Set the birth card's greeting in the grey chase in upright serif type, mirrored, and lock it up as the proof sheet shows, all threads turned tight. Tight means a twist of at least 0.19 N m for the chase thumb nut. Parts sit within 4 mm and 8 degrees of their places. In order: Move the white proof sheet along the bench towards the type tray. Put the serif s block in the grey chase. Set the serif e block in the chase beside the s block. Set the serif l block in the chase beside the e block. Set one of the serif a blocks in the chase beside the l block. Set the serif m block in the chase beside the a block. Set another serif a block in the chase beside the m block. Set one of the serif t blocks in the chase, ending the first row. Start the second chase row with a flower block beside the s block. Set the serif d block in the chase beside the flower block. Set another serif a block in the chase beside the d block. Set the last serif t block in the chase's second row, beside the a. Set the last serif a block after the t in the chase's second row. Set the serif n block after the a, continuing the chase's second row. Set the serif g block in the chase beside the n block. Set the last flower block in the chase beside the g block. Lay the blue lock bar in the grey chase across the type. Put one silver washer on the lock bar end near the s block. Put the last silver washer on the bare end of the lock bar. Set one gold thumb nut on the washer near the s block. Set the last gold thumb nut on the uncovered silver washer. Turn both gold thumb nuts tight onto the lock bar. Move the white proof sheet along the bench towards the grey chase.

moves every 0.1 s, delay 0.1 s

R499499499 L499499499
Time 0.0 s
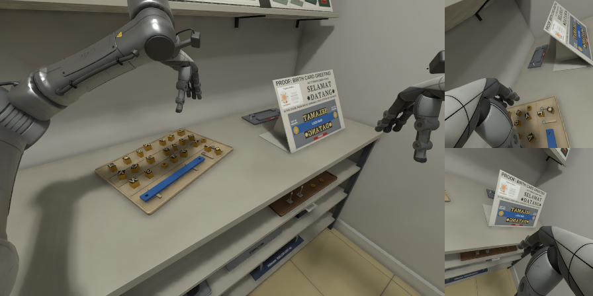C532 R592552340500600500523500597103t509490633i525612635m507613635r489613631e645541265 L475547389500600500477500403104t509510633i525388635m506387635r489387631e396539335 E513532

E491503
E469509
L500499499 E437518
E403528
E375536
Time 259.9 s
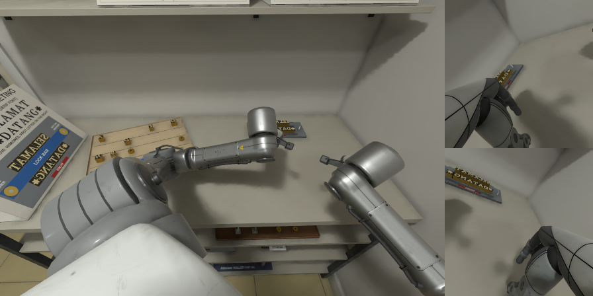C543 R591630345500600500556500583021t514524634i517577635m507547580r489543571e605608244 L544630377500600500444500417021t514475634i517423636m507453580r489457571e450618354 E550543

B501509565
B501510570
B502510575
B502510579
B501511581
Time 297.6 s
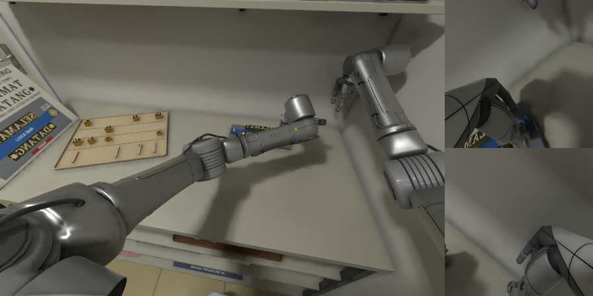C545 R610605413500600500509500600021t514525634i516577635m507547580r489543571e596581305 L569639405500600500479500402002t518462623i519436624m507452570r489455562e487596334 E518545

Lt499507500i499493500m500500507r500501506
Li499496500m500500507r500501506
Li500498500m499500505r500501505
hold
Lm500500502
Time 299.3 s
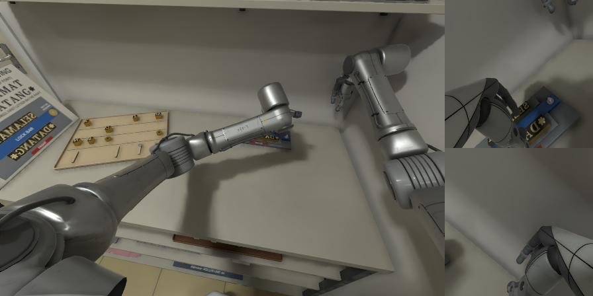C545 R610605413500600500509500600021t514525634i516577635m507547580r489543571e596581305 L546629404500600501465501406012t516469623i518429624m507453580r490457571e460602340 E518545

L434500496498512501500
L434500496498512501500
L434500495499512500500
L434500495499512500500
L434500495499512500500e439489485
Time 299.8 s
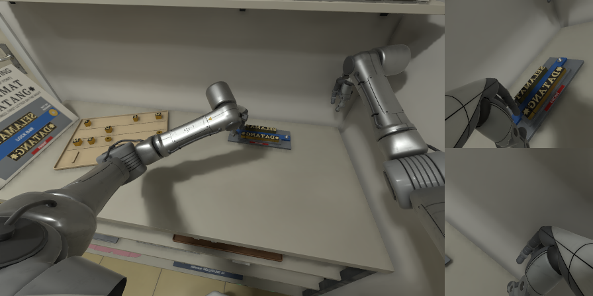C545 R610605413500600500509500600021t514525634i516577635m507547580r489543571e596581305 L512630401500600501445501416012t516469623i518429624m507453580r490457571e425606337 E518545

L435500496499512500500
L435499496499512500500
L435499495499512500500
L434499495499512500500
L434499495499512500500
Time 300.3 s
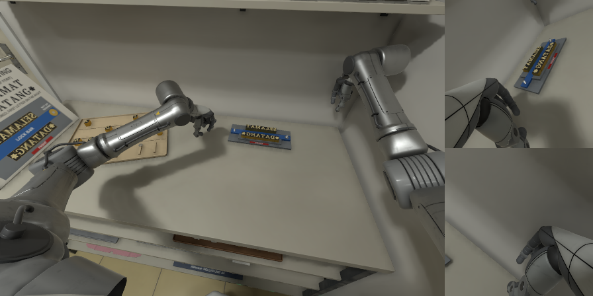C545 R610605413500600500509500600021t514525634i516577635m507547580r489543571e597581305 L478630399500600501428500430012t516469623i518429624m507453580r490457571e394599326 E518545

L435499496499512500500
L435499496499512500500
L435499495500512500500
L435499495500511501500
L436499495499511501500
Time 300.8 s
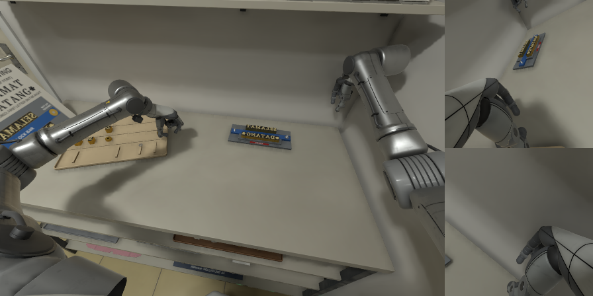C545 R610605413500600500509500600021t514525634i516577635m507547580r489543571e597581305 L444630397500600501415500448012t516469623i518429624m507453580r490457571e372586313 E518545

L440500496499511500500
L447501496499510500500
L460505497499507500500
L476511497500504500500
L488512498500502501500
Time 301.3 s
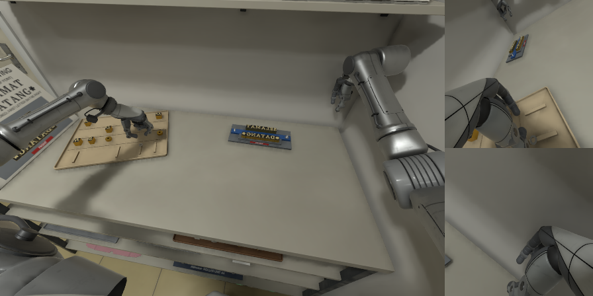C545 R610605413500600500509500600021t514525634i516577635m507547580r489543571e597581305 L415631396500600500407500464012t516469623i518429624m507453580r490457571e365579306 E518545

hold
hold
hold
hold
hold
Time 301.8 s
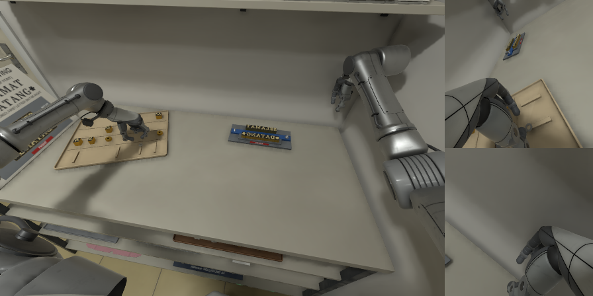C545 R610605413500600500509500600021t514525634i516577635m507547580r489543571e597581305 L412635396500600500406500466012t516469623i518429624m507453580r490457571e365580306 E518545

L501499498
L502499498
hold
L501498499
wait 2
L501505498
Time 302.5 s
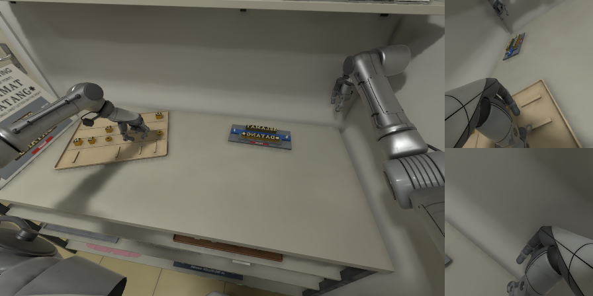C545 R610605413500600500509500600021t514525634i516577635m507547580r489543571e597581305 L413634396499600500406500466012t516469623i518429624m507453580r490457571e365580306 E518545

L501511498
L501514499
L501512499
L501510499
L500507498
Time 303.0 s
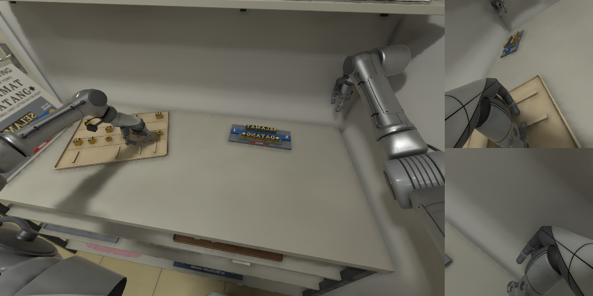C545 R610605413500600500509500600021t514525634i516577635m507547580r489543571e597581305 L413641396500600500406500466012t516469623i518429624m507453580r490457571e366583305 E518545

L500504498
L500502499
hold
L501499499
hold
hold
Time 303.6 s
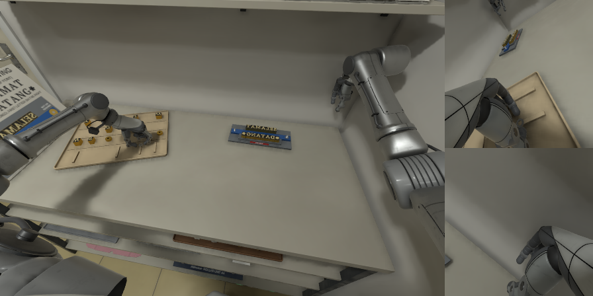C545 R610605413500600500509500600021t514525634i516577635m507547580r489543571e597581305 L413643396500600500406500466012t516469623i518429624m507453580r490457571e367585305 E518545

Lt501497500i500502500
Lt501494500i500505500
Li500505500
Lt501494500i500505500
Lt501494500i501506500
Lt501494500i501506500
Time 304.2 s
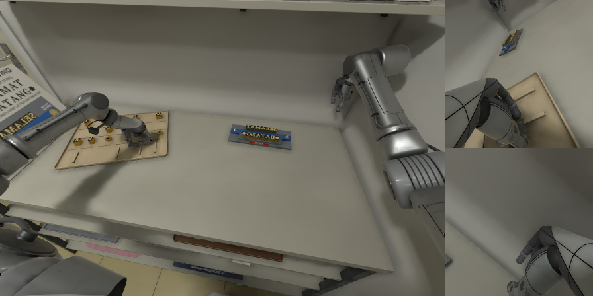C545 R610605413500600500509500600021t514525634i516577635m507547580r489543571e597581305 L413643396499600500406500466002t518462623i518434624m507453580r490457571e367585305 E518545

Lt501494500i501506500
Lt500496498i500503498
Lt501494497i501505497m500500497r500499498
Lt501494497i501505496r500500497
Lm500500496r500500497
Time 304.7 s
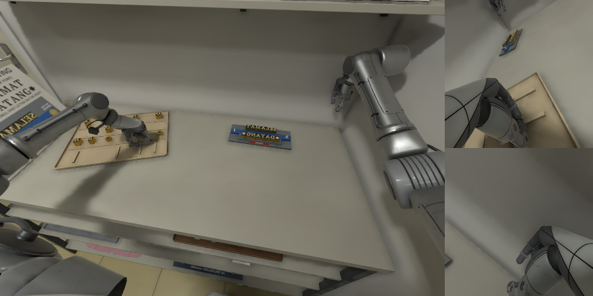C545 R610605413500600500509500600021t514525634i516577635m507547580r489543571e597581305 L413643396500600500406500466000t518460623i519436624m507453578r489456570e367585305 E518545

Lm500500497r500500497
Lt500495498i500505498m500500497r500500497
Lm500500497r500500497
Lm500500497r500499497
L501498499
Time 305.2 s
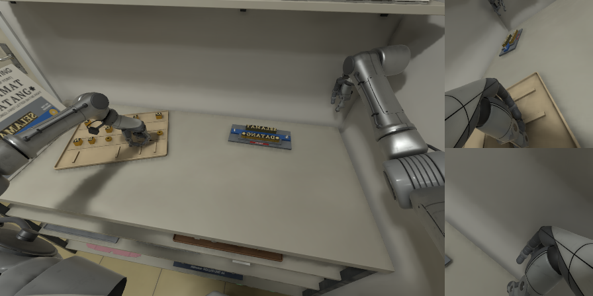C545 R610605413500600500509500600021t514525634i516577635m507547580r489543571e597581305 L413643396500600500406500466000t518459622i519436624m507453573r490457565e367585305 E518545

L501495499
L500492499
L500489499
L501487498
L501486498
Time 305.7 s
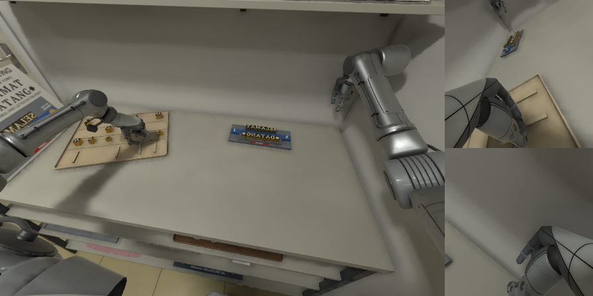C545 R610605413500600500509500600021t514525634i516577635m507547580r489543571e597581305 L413640396499600500406500466000t518459622i519436624m507453572r489455563e366583305 E518545

L500487498
L500491499
hold
L501499499
hold
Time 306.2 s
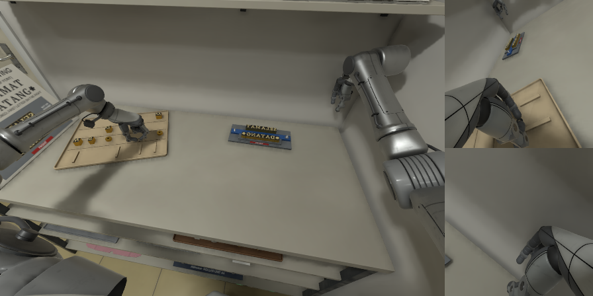C545 R610605413500600500509500600021t514525634i516577635m507547580r489543571e597581305 L413636396499600500406500466000t518459622i519436624m507453572r489455563e366581305 E518545

L502498499
L507493500500498500500
L514488501500496500500
L528490504500492500500
L541495507500489500500
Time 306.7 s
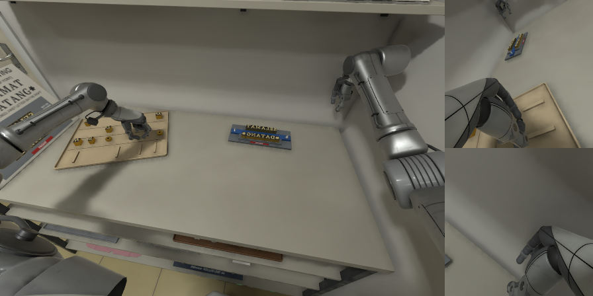C545 R610605413500600500509500600021t514525634i516577635m507547580r489543571e597581305 L417633397499600500408499462000t518459622i519436624m507453572r489455563e366581306 E518545

L552497510501486500500
L558497511501483500500m500499499r500499499
L561497511501482499500m500499498
L562497511501482499500
L562497511501483500500
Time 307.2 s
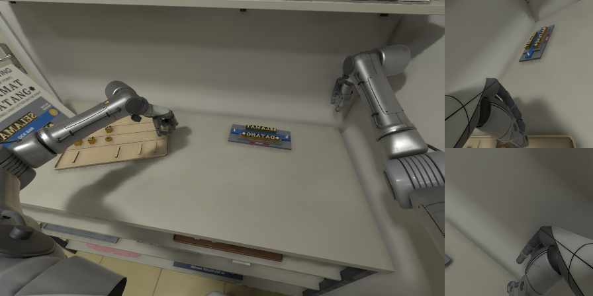C545 R610605413500600500510500600021t514525634i516577635m507547580r489543571e597581305 L445632402500600499422499437000t518459622i519436624m507452570r489455562e374587314 E518545

L562497511501483500500
L562497511501482500500
L562498511501482500500
L563497511502482500500
L562497511502483501500
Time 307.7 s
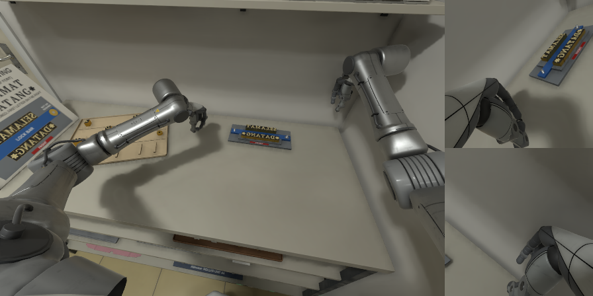C545 R610605413500600500510500600021t514525634i516577635m507547580r489543571e597581305 L477632409500600499446499416000t518459622i519437624m507452570r489454562e396598328 E518545

L561497511501483501500
L559498511501483500500
L553499509501485500500
L544502507501487501500
L529508504501491501500
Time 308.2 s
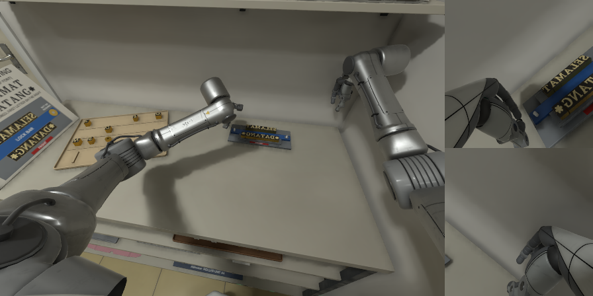C545 R610605413500600500510500600021t514525634i516577635m507547580r489543571e596581305 L507631415500600499473499404000t518459622i519437624m507452570r489454562e428603339 E518545

L515512501
L505510500501498500500
hold
hold
hold
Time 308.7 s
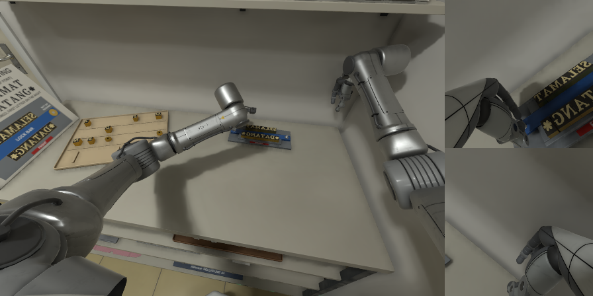C545 R610605413500600500510500600021t514525634i516577635m507547580r489543571e596581305 L513635416500600500479500402000t518459622i519437624m507452570r489454562e438605340 E518545

hold
hold
L499499499
hold
L499499499
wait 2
L500501499
L501504498
L501505498
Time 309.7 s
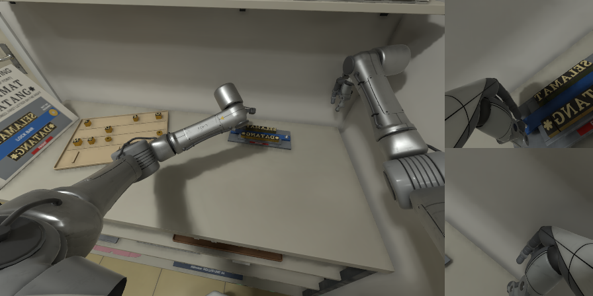C545 R610605413500600500509500600021t514525634i516577635m507547580r489543571e596581305 L513636416500600500479500402000t518459622i519437624m507452570r489454562e437605340 E518545

L500503499
L499502499
L499502499
L500501499
hold
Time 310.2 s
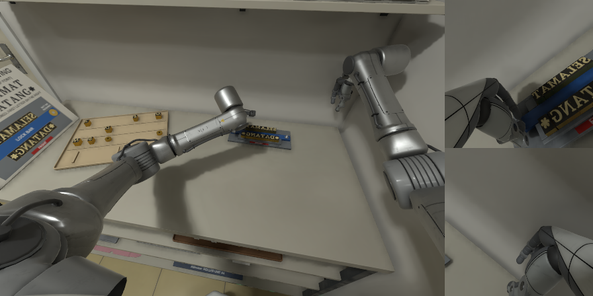C545 R610605413500600500509500600021t514525634i516577635m507547580r489543571e596581305 L513638416500600500479500402000t518459622i519437624m507452570r489454562e438606339 E518545

hold
hold
L500501499
L500503499
hold
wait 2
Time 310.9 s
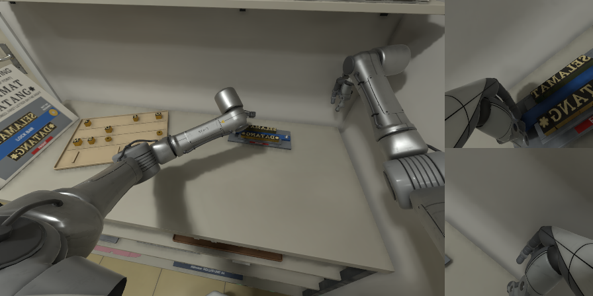C545 R610605413500600500509500600021t514525634i516577635m507547580r489543571e596581305 L513639416500600500479500402000t518459622i519437624m507452570r489454562e438607339 E518545

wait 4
Lt500497499i500502499
Lt500499500i500501500
Lt500501500i500499500
hold
Lt500502500i500498500
Lt500502500i500498500
Lt499506500i499495500m500501505r500501504
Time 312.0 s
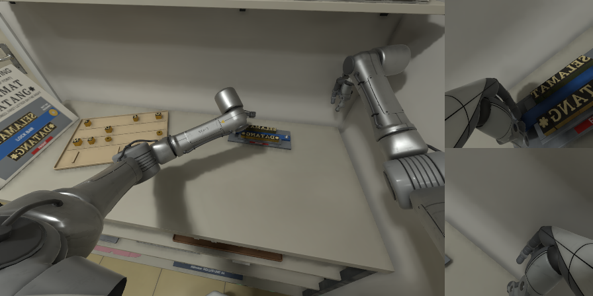C545 R610605413500600500509500600021t514525634i516577635m507547580r489543571e596581305 L513639416500600500479500402000t518460622i519436624m507452570r489454562e438607339 E518545

Lt499507500m500500506r500501506
Lt499505500m500501508r500501506
Lr500501505
Li500501500
Lm500499502
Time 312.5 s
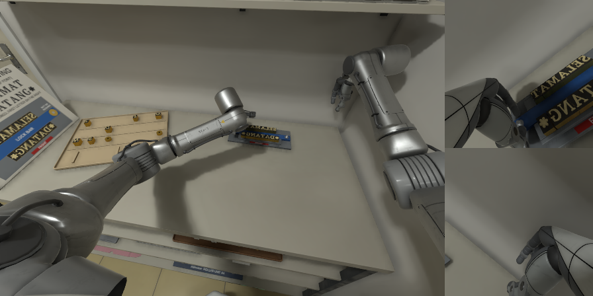C545 R610605413500600500509500600021t514525634i516577635m507547580r489543571e596581305 L513639416500600500479500402009t517467622i518430624m507454578r490456569e438607339 E518545

hold
hold
L500493498
L500482498
L500473499
L500470499
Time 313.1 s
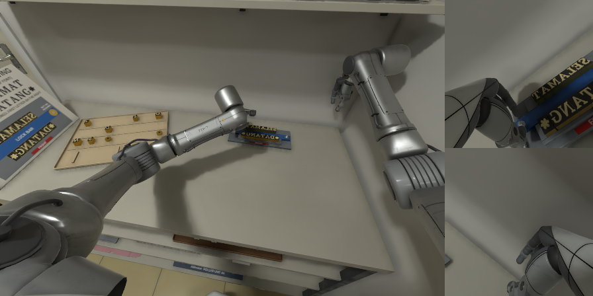C545 R610605413500600500509500600021t514525634i516577635m507547580r489543571e596581305 L513636416500600500479500402009t517467622i518431624m507453580r490456571e438606339 E518545

L500477499
L500488499
hold
hold
hold
Lt499503503i499495504
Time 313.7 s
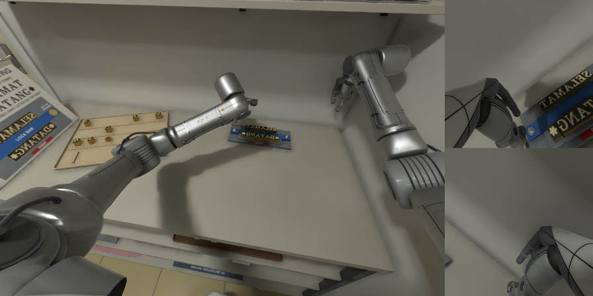C545 R610605413500600500509500600021t514525634i516577635m507547580r489543571e596581305 L513627416500600500479500402009t517467622i518431624m507453580r490456571e438602341 E518545

Lt497515510i498481511
Lt494530512i498467511
Lt494535507i500465504
Lt496528500i501478499
Lt498515498i501490498
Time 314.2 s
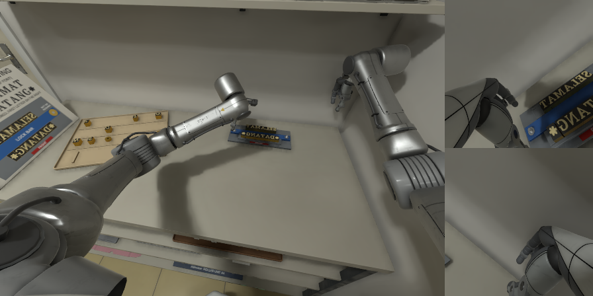C545 R610605413500600500509500600021t514525634i516577635m507547580r489543571e596581305 L513627416500600500479500402060t510500635i516394635m507453580r490456571e438602341 E518545

Lt499507499
hold
Li500499500
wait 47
L498498499t500498501i500503501
L490496499500501500500t501494501i500508501
